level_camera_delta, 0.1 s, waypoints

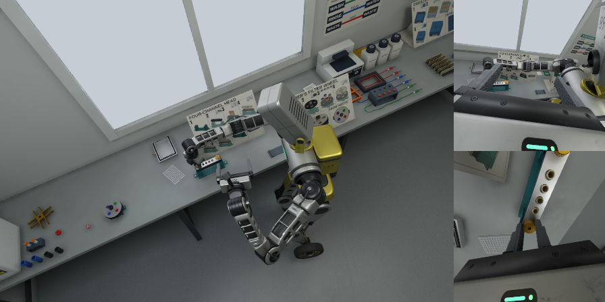R -399 1529 905, 0 100 0, 82 0 -57, 24. L -132 1070 625, -9 25 96, 99 -3 10, 110. Base. Camera 1629, -12 83 54, 99 15 0

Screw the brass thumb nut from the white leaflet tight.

R500501499500511500477 L500500499 B501500500
